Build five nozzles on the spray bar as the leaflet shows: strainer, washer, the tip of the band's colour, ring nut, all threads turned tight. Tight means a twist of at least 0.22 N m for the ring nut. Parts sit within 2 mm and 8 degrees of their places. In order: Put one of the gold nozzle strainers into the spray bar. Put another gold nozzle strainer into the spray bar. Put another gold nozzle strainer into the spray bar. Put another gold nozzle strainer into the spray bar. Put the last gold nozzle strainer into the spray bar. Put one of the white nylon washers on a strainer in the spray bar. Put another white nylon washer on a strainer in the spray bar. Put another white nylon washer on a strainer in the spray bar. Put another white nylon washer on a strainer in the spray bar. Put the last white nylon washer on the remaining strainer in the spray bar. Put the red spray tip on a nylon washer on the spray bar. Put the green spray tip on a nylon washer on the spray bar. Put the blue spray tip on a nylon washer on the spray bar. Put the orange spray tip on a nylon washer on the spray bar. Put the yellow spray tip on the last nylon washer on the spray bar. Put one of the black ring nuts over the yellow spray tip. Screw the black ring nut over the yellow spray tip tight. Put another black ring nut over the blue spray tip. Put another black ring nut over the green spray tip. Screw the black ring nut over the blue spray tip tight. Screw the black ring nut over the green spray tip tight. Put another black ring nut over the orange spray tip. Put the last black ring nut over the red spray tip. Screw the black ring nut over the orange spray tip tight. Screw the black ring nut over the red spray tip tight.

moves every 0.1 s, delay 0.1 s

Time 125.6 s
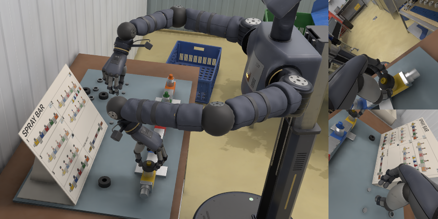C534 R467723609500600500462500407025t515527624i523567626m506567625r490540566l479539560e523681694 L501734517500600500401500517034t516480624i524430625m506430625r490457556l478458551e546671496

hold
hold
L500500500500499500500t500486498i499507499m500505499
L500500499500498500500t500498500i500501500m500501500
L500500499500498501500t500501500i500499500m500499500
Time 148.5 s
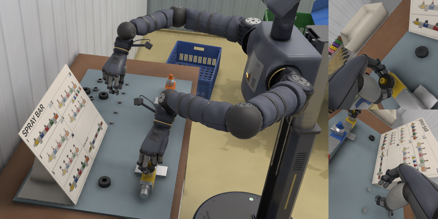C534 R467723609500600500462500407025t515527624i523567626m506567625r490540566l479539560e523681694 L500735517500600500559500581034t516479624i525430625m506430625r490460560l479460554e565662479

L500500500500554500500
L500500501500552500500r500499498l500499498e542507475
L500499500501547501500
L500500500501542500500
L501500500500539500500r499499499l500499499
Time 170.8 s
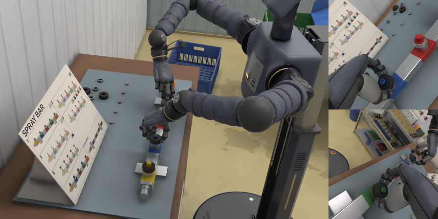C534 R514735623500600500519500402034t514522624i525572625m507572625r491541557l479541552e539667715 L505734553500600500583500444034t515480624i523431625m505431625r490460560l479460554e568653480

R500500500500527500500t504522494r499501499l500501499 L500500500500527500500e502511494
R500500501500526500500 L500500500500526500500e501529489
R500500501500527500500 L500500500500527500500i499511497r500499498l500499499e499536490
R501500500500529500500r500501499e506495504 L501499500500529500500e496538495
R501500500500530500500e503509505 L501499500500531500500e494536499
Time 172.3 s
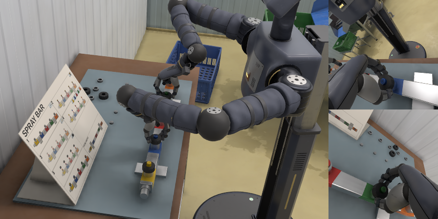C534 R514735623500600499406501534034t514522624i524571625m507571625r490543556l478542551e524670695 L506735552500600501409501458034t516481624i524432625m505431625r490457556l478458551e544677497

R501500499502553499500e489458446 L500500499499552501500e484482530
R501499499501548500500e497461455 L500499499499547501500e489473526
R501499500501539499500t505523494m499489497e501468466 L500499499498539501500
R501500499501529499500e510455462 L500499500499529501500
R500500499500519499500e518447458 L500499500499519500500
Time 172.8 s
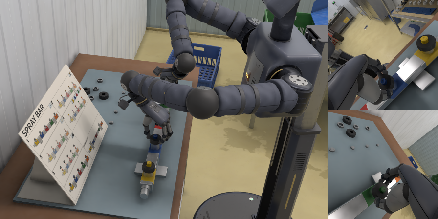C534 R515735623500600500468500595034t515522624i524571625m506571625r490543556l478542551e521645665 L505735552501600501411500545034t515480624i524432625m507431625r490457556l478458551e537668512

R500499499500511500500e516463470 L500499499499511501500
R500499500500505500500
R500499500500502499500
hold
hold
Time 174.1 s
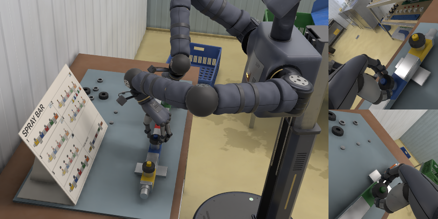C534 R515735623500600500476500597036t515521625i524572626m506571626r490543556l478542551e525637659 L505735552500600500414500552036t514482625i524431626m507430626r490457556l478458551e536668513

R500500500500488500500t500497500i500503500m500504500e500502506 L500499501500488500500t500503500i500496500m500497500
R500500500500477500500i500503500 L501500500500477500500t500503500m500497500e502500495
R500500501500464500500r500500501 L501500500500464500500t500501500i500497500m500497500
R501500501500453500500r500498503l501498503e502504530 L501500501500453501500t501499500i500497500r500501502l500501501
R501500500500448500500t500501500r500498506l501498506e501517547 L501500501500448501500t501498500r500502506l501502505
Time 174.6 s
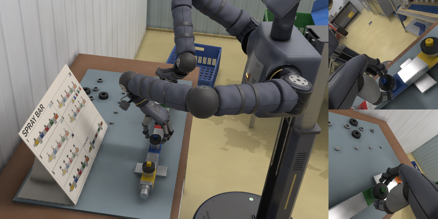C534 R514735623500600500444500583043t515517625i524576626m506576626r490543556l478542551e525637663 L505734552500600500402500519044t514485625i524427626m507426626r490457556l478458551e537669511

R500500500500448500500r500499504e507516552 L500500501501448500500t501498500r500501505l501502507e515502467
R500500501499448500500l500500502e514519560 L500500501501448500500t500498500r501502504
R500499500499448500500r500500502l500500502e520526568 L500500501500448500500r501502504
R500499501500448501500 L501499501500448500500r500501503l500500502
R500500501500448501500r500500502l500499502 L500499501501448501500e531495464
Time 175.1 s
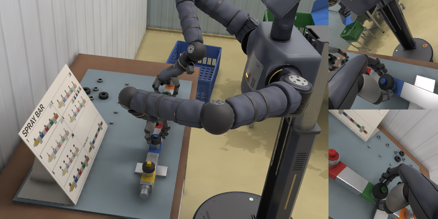C534 R514735623501600500401501488043t515518625i524576626m506576626r490541562l479539557e532649700 L505735553500600499438499421043t515483625i524424626m507425626r491461563l479460558e551669490

R500500500500451500500r500500502l500500502 L500500500501451501500r500499501
R500500500499455499500r500500502e525492521 L501500500500455500500r500499501l501501500e528489476
R499500500499463500500i499499500r500500502 L500500500501463500500
R498499501499473500500 L500500500501472501500t501498499r500500501
R498499501500478500500e504488496 L500500501500478500500e511486495
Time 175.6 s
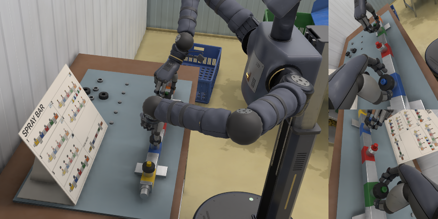C534 R515735623500600501441501419043t515518625i524576626m506576626r490541566l478539559e543644709 L505734553500600500516500401043t514483625i524424626m507425626r490460565l479461559e564664479

R498499500500480500500e501500501 L500499501500480500500
R499500501500480500500e499511506 L500500501500481500500
R499500501500480500500e499522513 L500500501499480500500t501498500
R500501500500480500500 L500500501499480500500
R500501500499479500500e497535513 L499500501500480500500t502498500
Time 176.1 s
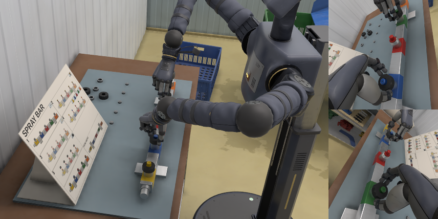C534 R514735623500600501476501403042t515518625i523575626m506576626r490541566l478539560e542651713 L505734553500600499552499415043t515483624i524424626m507425626r490460566l479461559e567653481

R500500500500479500500e496534510 L499500500500480500500
R500500501500480500500 L500499500500480500500e498468519
R500500501500479500500e493524501 L501499500500479500500t501497500e499483510
R500500500499477500500e491527498 L501500500500477499500e500507496
R500500499500475500500 L499501500500474500500e499525487
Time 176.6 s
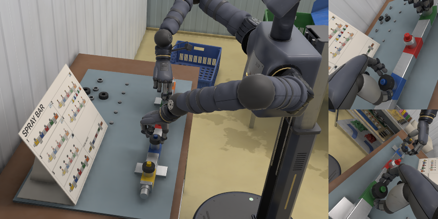C534 R514735623500600500511500401042t515518625i523575626m506576626r490541566l478539560e540664715 L505734553500600500578500437043t516482624i524424626m507425626r490460566l479461559e567642487

R500500498500474500500 L497500499500473501500e497530487
R500500499500470500500 L498499499500470501500e492530492
R500500500500460500500 L499499500500460500500e482524505
R499500500500454500500 L499500500500454500500
R499501500500459500500 L498500500500458500500t500499501
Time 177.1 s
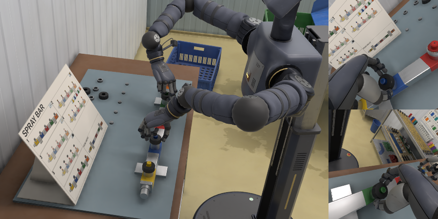C534 R514734623500600500564500424042t515518625i523575626m506576626r490541566l478539560e531669707 L505734553500600500600500491042t516481624i524424626m507425626r490460566l479461559e563656483

R500501500500469500500 L499500500500467500500
R500500500500479500500 L500500500500479500500t500498500m500500499e485497519
R501499500501488500500 L501500500499488500500
R501500500501495500500 L500500499499494499500
L500501500
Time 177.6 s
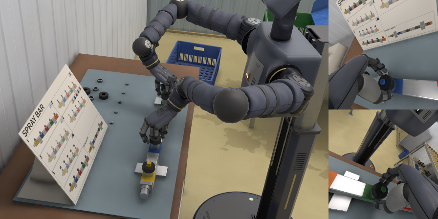C534 R514735623500600500594500467042t515518625i523575626m506576626r490541566l478539560e524672695 L504734552499600500590501543043t515483625i524424626m507425625r490460566l479461559e553656492

L500500500500500500500
L500500500t500497499
hold
hold
R500500501500501500500t500502500i500497500m501497500 L500500500500501500500t501498500i500503500m500501501l500500501
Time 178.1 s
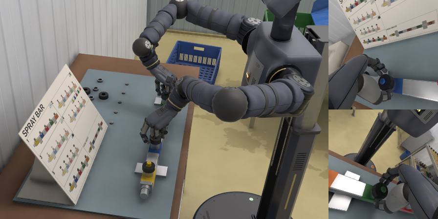C534 R514735623500600500595500468042t515518625i523575626m506576626r490541566l478539560e523672695 L504734552500600500590500544042t515482624i524424626m507425625r490460566l479461559e552656492

R500500500500502500500t500506500i500494500m501494500 L500500500500503500500t500499500i500506500m500504500
R500500500500502501500i500494500m500494500 Lt501500500i500506500m500505500
R500500500500502501500t500501499i500499499 Lt500499500i500506500m500505500
Rt500508498i500495499m500496498r500500499l501500499 L500500500500501500500m500505500
R499500500500503500500t501517496i499491498m500492497r500500497l501500497 L500500500500504499500t500495499i499503499m499502499
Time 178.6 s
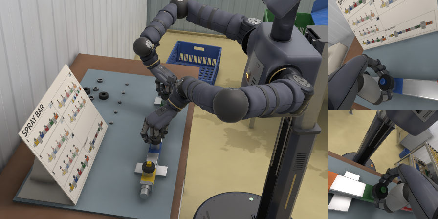C534 R514735623499600500594501465037t515520625i524573626m506572626r490541566l478539559e524672696 L504734552500600500591500542038t515483624i524430626m507429626r490460566l479461560e553656492

R499500500500512500500t502523494i499488497m500489495e506497509 L500500500500512499500t501486498i499506498m499504498r500500498l500500498
R500499500500523500500t502521495i498488497r500500497l500500497 L501500501500523500500t501478495i498510497m499508497r500500497
R500499500500536500500t502521495i498487497m499488496r500500497l500500498 L501500501500536500500t501477495l501500497e523503475
R500499501500546500500l500500498 L500500500500546500500i499512497m500510497r500500497l501499497e528500474
R500499501499545500500r500500497l501501498 L501500500501545500500t500478495r500500497
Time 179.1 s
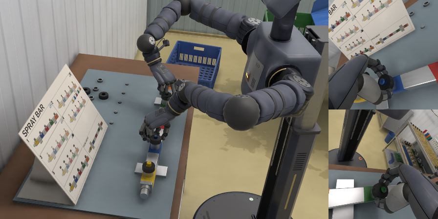C534 R514735623500600501570501429034t515522624i524572625m506571625r490540561l479540555e528671703 L505735553501600499600499499034t516480624i524431625m505430625r490460563l479461557e559657485

R500499500499538500500e523494524 L501500500501539500500r500500497l500500498e518492489
R499499500500535500500t503521495m500489497r500501497l500501498 L501500500501535500500r500500497l500500498
R499499501500532501500e517487513 L500500500500531500500
R500499501500528501500 L500500500500528500500i498511497r500499497l500499498e502504497
R500500501500527500500r499501498l500501498 L500500500500527501500e501521492
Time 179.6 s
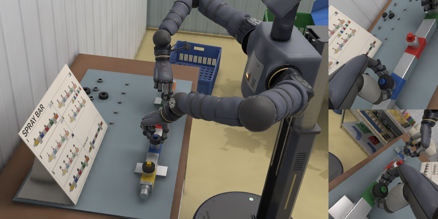C534 R514735623500600500503500400034t515522624i524572625m506571626r490541558l479541553e541665717 L505735553501600499573499432034t515480624i525432625m506430625r491460558l479460553e568655479

R500500501500527500500 L500500500500527500500e500532490
R500500501500528500500 L500500500500529500500t500478495r499499499l500499499e497537493
R500500501500529500500e505502504 L500499501501530500500e494536497
R500500500500530500500e502518506 L500499500501531500500e491531502
R501500501500534500500e498526503 L500500500500534500500r500499499l500499499
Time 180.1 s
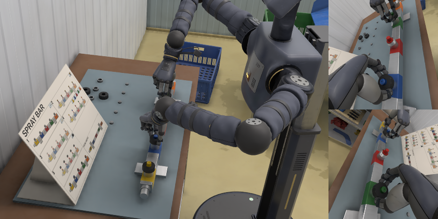C534 R514735623500600500452500413034t515522624i524572625m506571626r490542556l478542551e544664719 L505735553500600500527500404034t516480624i524432625m506430625r490458557l478459552e566672476

R500500501500538500500e491524496 L500500500499538500500
R500500501500543500500 L500500500499542500500
R500500500500548500500 L500500500500548500500
R500500500500551500500 L500500500500552500500e468505533
R500500500500552500500 L500500500499553500500
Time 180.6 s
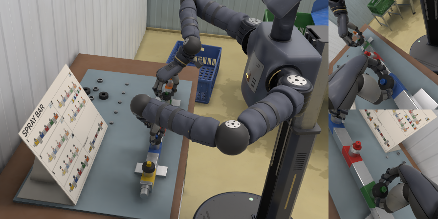C534 R514735623500600500405500468034t515522624i524572625m506571626r490542556l478542551e537671713 L506735552500600500456500410034t516480624i524432625m506430625r490458556l478458551e556678485

R500500500501553500500e461500446 L500500500499553500500e470495538
R501500500501553499500e467486442 L500499500499553500500
R501500499501553499500e475470443 L500499500499554500500
R501500500502553500500e485458443 L500500501499554500500e482486533
R501499500502550500500e494457451 L500499501499551500500e487478530
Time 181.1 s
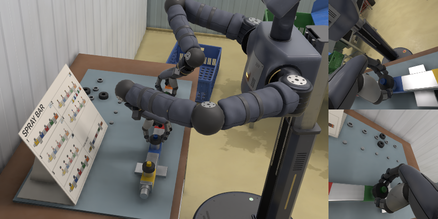C534 R514735623500600499428500570034t515522624i524571625m506571626r490542556l478542551e519661679 L505735552500600501400500499034t516480624i525432625m506430625r490458556l478458551e539674506

R500499500501541499500e500467464 L500499501498541500500t498478495r500499500e492479523
R501500500500532499500e505464468 L500499501498532500500
R501500500500523499500e515447460 L501499501499523501500
R500499500500515500500e520450461 L501499501499516501500
R500499500500508500500e513473477 L501499500499509500500
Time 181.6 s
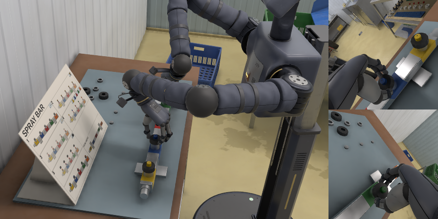C534 R514735623500600500476500597034t515522624i524572625m506571626r490542556l478542551e525638659 L505735552500600501414499551034t516480624i525432625m506431625r490457556l478458551e536668513

L501499501499503500500
hold
R501499500
Rt503519496i498490498m500491497r500501500 Lt498481496i498509498m501508498
R501499500500499500500t501508499i499496499m500496499 Lt499492499i499504499m500503499
R501499500500498500500t500499500i500501500m500501500r500499500e498505505 L501499501499498501500t500501500i500499500m499500500
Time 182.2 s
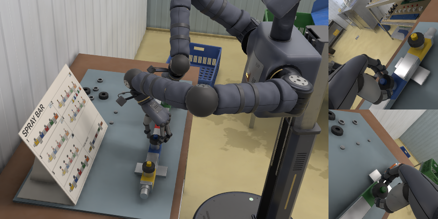C534 R514735623500600500478500597034t515522624i524572625m506571626r490542556l478542551e526636657 L505735552500600501415500553034t516481624i524432625m506431625r490457556l478458551e536668513

R500499500500498500500t500498500i500502500m500502500r500499500e496508507 Lt500502500i500498500m499498500
R500499500500498500500t499497500i500502500m500503500e496507507 L501499501499498500500t500503500i500497500m500497500
R501500501500490500500t500497500i500502500m500503500e495510511 L501500501499490500500t500503500i500497500m500497500
R501501501500479500500i500502500e497509515 L500500500499479500500
R500500501500466500500i500501500r500499504l500499501 L500500500500466500500t500499500i500496500m500498500r500502502l500501502
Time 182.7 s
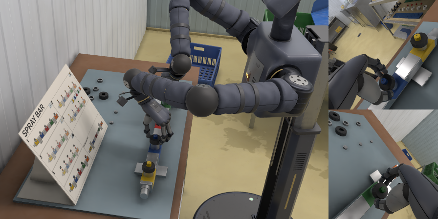C534 R515735623501600500465500594042t515518625i524575626m506575626r490542556l478542551e523640663 L506735552500600500409500542042t516485625i525428625m506427625r490457556l478458551e537668512

R500500500500455500500m500500499l501498505 L501500500500455501500t499498500r500503504l500501503e507506481
R501500500500449500500r500499507l500499504e506503535 L501500500500449500500t499497500i499498500m501498500r500502507l501502505
R501499500500448500500l500499503e506517552 L501499501500448500500l500501503e515502470
R500500501499448500500r500500504l501498503e512519559 L500499502500448500500r500500503
R500500501499448500500r500500502l501498503e519527566 L500499502500448500500r500500502l500500502
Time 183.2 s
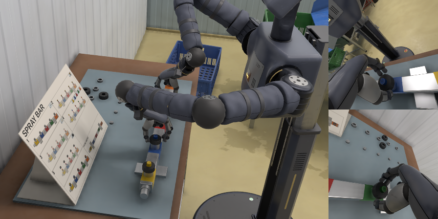C534 R514735623501600501405501531043t515518625i524576626m506576625r490540563l478540555e527644685 L506735552500600500411500455044t515483625i524425625m506424626r490460563l478460556e544670499

R500500500499448501500r500500502e527532570 L501500500500448500500r500500502
R500500501500448501500 L501500500501448501500
R500500501500451500500l500501501 L500500500501451501500t501498500l501500501e530491469
R500500500499456500500 L500500500500455500500
R499499500499461500500l500501501 L500499500500461500500t501498499l500501501
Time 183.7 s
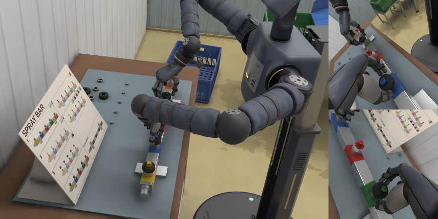C534 R515735623500600501420501440043t515518625i524576626m506576625r490540566l479539558e541652712 L505735553500600499486500401043t515483625i524425625m507424626r490460565l479460558e560667482

R498499501499470500500 L500499501501471501500l500501501
R498500500499478500500e503479492 L500500501501478501500e512488493
R499500500500480500500e500480489 L500500500500480500500
R499500501500480500500e499495495 L500500500500480500500t501497500
R499500501500480500500e499514507 L500500501499480500500
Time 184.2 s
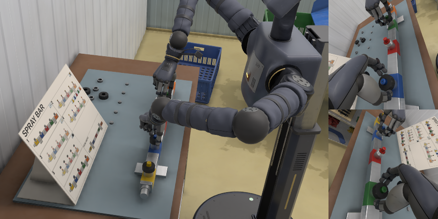C534 R514735623500600500456500410043t515518625i524576626m506576625r490540566l479539559e543645710 L505735553500600500533500406044t515483624i524425625m507424626r490460565l478461559e566662479

R500500501500479500500e498530514 L500500501499479500500
R500500501500479500500e497536514 L500500501500479500500
R500500500500478500500e495534509 L500499501500479500500t501498500
R500500500500478500500e494529504 L500500500500479500500e498472515
R500500500500478500500e493526501 L500500500500478500500e499490506
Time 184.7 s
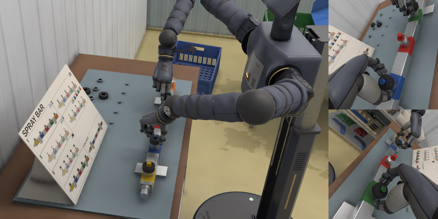C534 R514735623500600500494500400043t515518625i524576626m506576625r490540566l479539559e541658715 L505735553500600500567500425043t515483624i524425625m507424626r490460565l478461559e567648483

R500500500500475500500e490525497 L500500500500475499500e500512494
R500500499500472500500 L499500500500472500500e498526489
R500500499500472500500 L498500499500471501500e495529491
R499500499500467500500 L498499499500465501500t501499501e489530497
R500501500500457500500 L498499499500456500500
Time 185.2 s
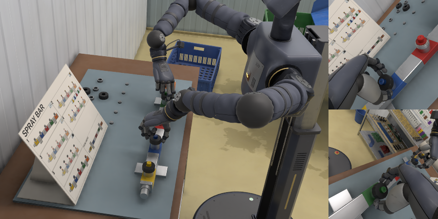C534 R514735623500600500542500409043t515518625i524576626m506576625r490540566l479539559e536669712 L505735553500600500594500465042t515482624i524425625m507424626r490460565l478461559e566654481

R500501500500454500500 L498500500500454500500
R499500500500461500500e478501470 L499500500500461500500t500499500
R499500500500472500500 L500500500500471500500
R501500500500482500500 L500500500499481500500t500498499
R501500500500490500500 L500500500499490499500
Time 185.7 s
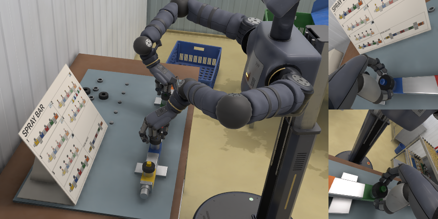C534 R514735623500600499593500462043t515518625i524576626m506576625r490540566l479539559e524671696 L504734552499600501592500539043t515483625i524425625m507424626r490460565l478461559e553659491

hold
hold
R500500500501500500500 L500500500500500500500
hold
hold
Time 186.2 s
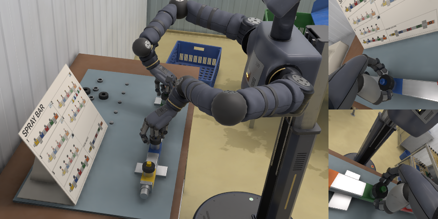C534 R514735623500600500595500468043t515518625i524576626m506576625r490540566l479539559e523671695 L504734552500600500590500544043t515482624i524425625m507424626r490460565l478461559e552659492

hold
L500501500
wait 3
R500500500500501500500t500506500i500494500m500495500 L500500500500501500500t500499500i500505500m500505500r500500501l500500501
R500500500500502500500 L500500500500502500500t501500500
R501500500500502500500i500494500m500495500 L500500500500502500500t500501500i500505500m500506500
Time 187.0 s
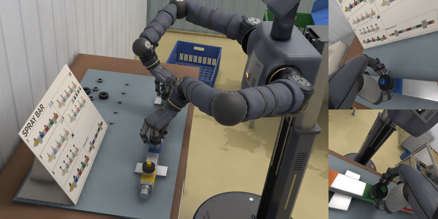C534 R514735623500600500594500467038t515520625i524574626m506574625r490540566l479539559e524671695 L504735553500600500590500543040t515482624i524427625m507427626r490460566l478461559e552659491

R500500500500502500500t500504499i500497499m500499499 L500501500500502500500i500505500m500506500
Rt501513497i499494498m500496498r500500498l500500498 Li500505500m500501500
R500500500500503500500t502521494i499490497m500492497r500500497 L501500501500503500500t500498500i500501500m500502499
R500500500500512500500t502522494i498488497m500490497r500500497l501500497 L501500501500512500500t500490499i499503499m500505498r500500499l501500499
R500500500500523500500r500500497e512497518 L501500501500523500500t501482497i499507498m499509497r500500497l501500497
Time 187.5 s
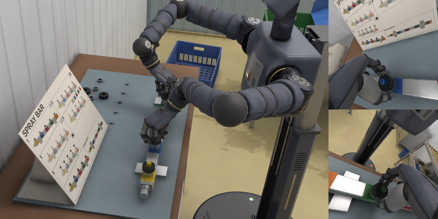C534 R514735623500600500593500463035t515522624i524572625m506572625r490540564l478539558e524672696 L504735552500600500592500540038t515483624i524431626m507429626r490460566l478461560e553659491

R501499500500536501500t502520495r500500497l501501498 L501500501500536500500t501484497e524503475
R501499500500546501500r500500497l501501498 L501500500500546500500t500484497i499508498m500509497r500500497l501500497
R500500500499545500500r500500497l500500498 L501500500501545500500t500484497i499509498m500510497r500500497l501500497e526497479
R500500501499539500500l500500498 L501500500501540500500t500481496i499510498m500511497r500500497e518488490
R500499500500536500500r500501497l500500498 L501500500500536500500t500479495i499511497m500512496r500500497l500500498
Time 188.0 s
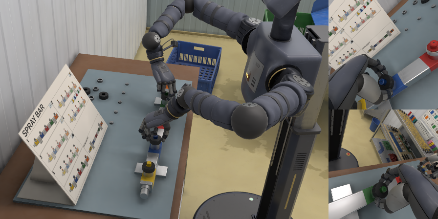C534 R514735623500600500543500410034t515523624i524572625m506572625r490540559l479540554e536669713 L505735553501600500594499466035t516481624i524432625m506430625r490460561l479461555e567658479

R500499500500532500500e516485512 L501500500500532500500t500478495r500500497l500500498
R500500500500529500500 L500500500501529500500e503509495
R500500500500528500500t503521495r500501499l500501499 L500500499500527500500t500485497i499507498m499509497r500499498l500499498e502525491
R500500500500528500500 L500500499500528500500t500483496e500531492
R500500500500529500500e507492503 L500500500500530500500i499508498e496533495
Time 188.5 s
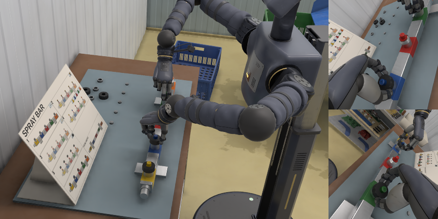C534 R514735623500600500486500401034t515522624i524572625m506572625r490541557l479541552e543662718 L505735553500600500561499421034t516481624i524432625m506431625r491459558l479460552e568664476

R500500500500529500500r499501499l500501499e504506505 L500500500500530500500t500481496i499509498m500510497r499499499l500499499e495534500
R500500500500530500500e501518504 L500500500500530500500t500478495i499510497
R500500500500535500500e496526501 L500500500500535500500m500511496r499499499
R500500501500540500500e489523494 L500500500500540500500t499477495i498510497r500499499l500499500
R500500501500544500500 L500500500500544500500r500498499
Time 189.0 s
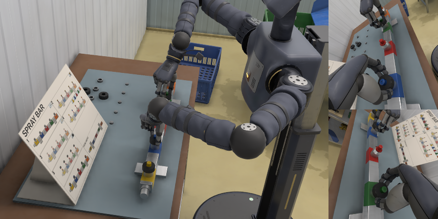C534 R514735623500600500432500427034t514523624i524572625m506572625r490542556l478542551e542670719 L505735553500600500504500400034t516481624i524433625m506431625r490458556l478459551e561676480

R500500500501548500500 L500500499500548500500
R500500500500552500500 L500500499499552500500
R500500500500553500500e459501451 L500500500499553500500e468501538
R500500500501553500500e462498445 L499500500499553500500e470494538
R500500499501553499500e468484443 L499500500499553500500
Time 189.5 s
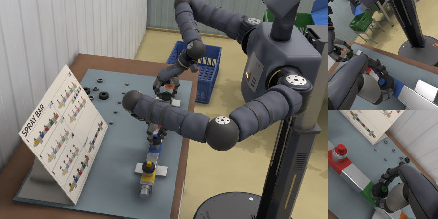C534 R515735623500600499400500501034t515523624i524572625m506572625r490542556l478542551e528672702 L506735552500600500429500430034t517481624i524432625m506431625r490457556l478458551e548679492

R500500500501553499500e477468444 L499500500499553500500
R500500500502553499500t505521495r500501500e486459445 L499500501499554500500t498478495e484480535
R500499500502548499500e495461453 L499499501499549500500e488474530
R500499500501537500500e498477470 L499499501498536500500
R501499500500527499500e501482479 L500499502498527500500
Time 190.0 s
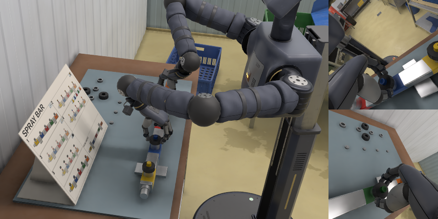C534 R515735623500600500444500583034t515523624i524572625m506572625r490543556l478542551e519656674 L506735552500600501402500519034t517481624i524432625m506431625r490457556l478458551e538671510

R501500499500520498500e513451464 L500499502499521501500e498487510
R500499500501515499500e522437454 L500499501499516501500t496478495m500511497
R500499500500510501500e517463469 L501499501499510501500
R500499500500505500500 L500499501499505500500e499494505
R499499501 L500499502
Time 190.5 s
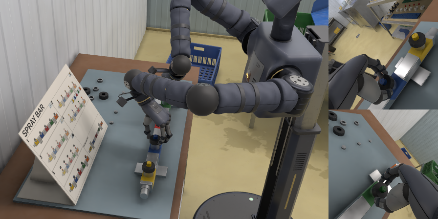C534 R515735623499600500477500597034t516523624i524573625m506572625r490543556l478542551e526636657 L505735551500600501414499552034t516481625i524432625m506431626r490457556l478458551e536667513

hold
hold
R500499501500498500500t501512498i499493499m500495499 L501500502499499500500t499488498i499506499m500507498
R500499501500497500500t500501500i500499500m500499500e498505506 L501500502499498500500t500499500i500501500m500501500
Rt500499500i500501500m500501500e496508508 Lt500501500i500499500m500499500
